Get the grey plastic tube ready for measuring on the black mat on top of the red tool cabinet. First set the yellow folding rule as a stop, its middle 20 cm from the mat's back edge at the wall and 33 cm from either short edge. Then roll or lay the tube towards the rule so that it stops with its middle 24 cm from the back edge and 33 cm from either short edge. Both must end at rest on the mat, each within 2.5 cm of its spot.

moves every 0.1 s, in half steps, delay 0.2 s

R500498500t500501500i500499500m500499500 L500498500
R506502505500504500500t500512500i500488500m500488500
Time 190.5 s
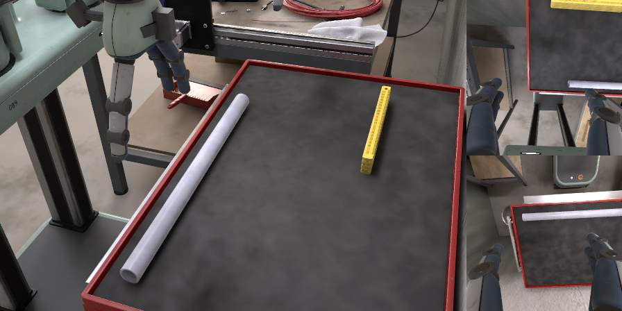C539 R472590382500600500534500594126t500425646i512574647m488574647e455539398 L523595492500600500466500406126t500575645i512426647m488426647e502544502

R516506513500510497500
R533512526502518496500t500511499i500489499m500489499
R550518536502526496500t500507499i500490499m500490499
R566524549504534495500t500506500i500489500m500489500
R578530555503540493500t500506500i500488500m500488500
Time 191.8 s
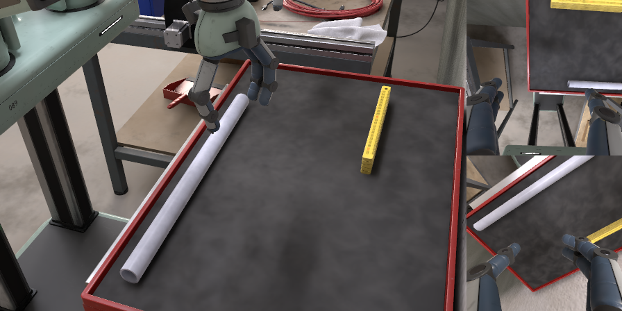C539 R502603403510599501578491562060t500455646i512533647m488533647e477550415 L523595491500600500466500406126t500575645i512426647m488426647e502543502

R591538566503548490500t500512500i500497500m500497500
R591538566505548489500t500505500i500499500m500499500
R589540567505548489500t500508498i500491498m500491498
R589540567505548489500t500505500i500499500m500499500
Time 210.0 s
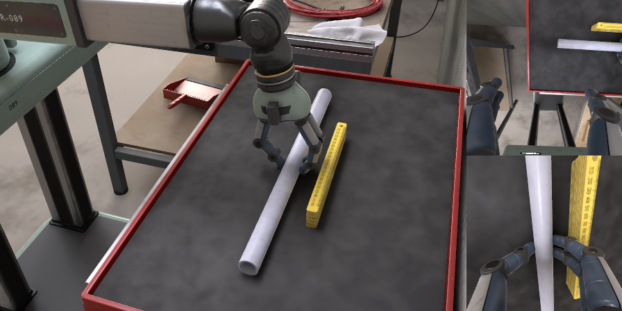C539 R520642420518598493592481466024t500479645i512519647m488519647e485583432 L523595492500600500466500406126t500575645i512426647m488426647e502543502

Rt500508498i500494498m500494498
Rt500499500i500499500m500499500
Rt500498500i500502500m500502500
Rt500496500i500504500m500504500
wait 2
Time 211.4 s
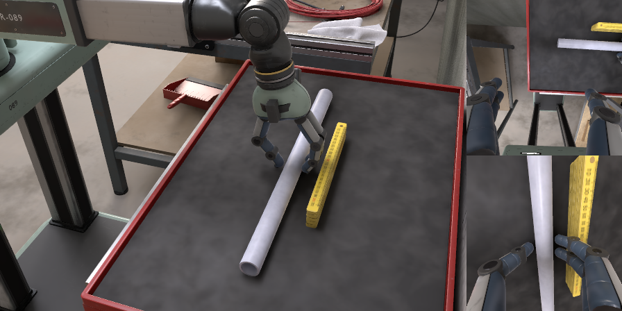C539 R519639420518598493592481466034t500474645i512525647m488525647e485580433 L523595492500600500466500406126t500575645i512426647m488426647e502543502

R475408510t500488500i500512500m500512500
R462406515t500487500i500513500m500513500
R454414518
R451424517
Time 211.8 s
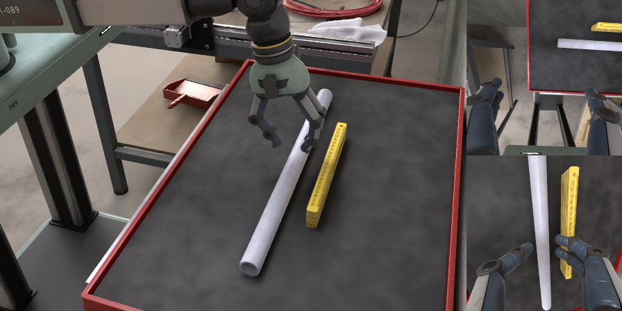C539 R517625421518598493592481466049t500466645i512533647m488533647e482569434 L523595492500600500466500406126t500575645i512426647m488426647e502544502

R457440516
R465452513
R475468510
R486480505
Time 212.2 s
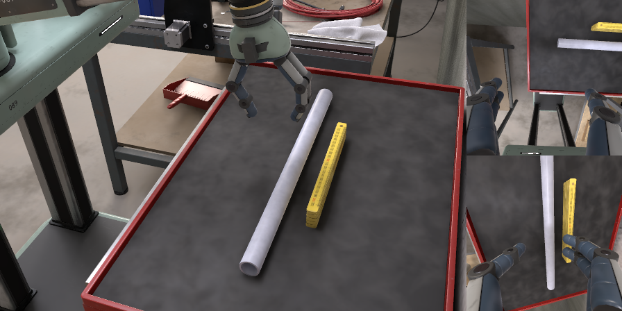C539 R510615424518598493592480466059t500461645i512538647m488538647e476561436 L523595492500600500466500406126t500575645i512426647m488426647e502544502

hold
hold
hold
hold
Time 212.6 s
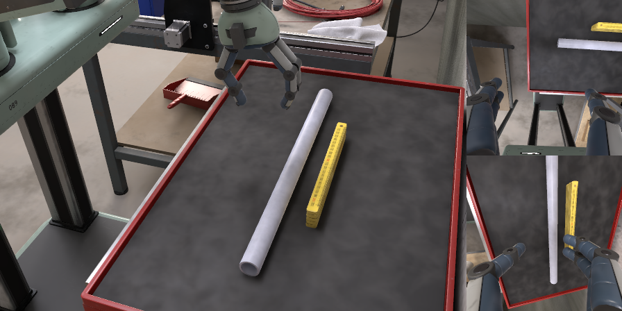C539 R508612424518598493592481466059t500461645i512538647m488538647e474559437 L523595492500600500466500406126t500575645i512426647m488426647e502543502

hold
hold
hold
hold
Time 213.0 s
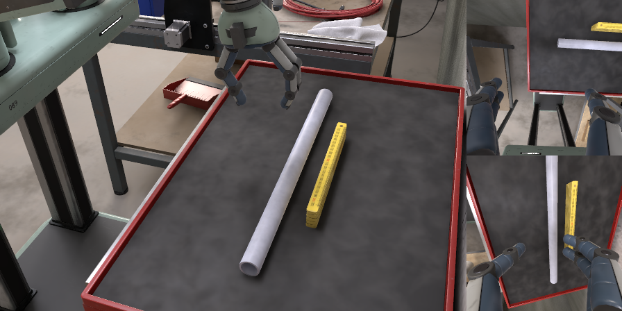C539 R508612424518598493592481466059t500461645i512538647m488538647e474559436 L523595492500600500466500406126t500575645i512426647m488426647e502543502

hold
hold
hold
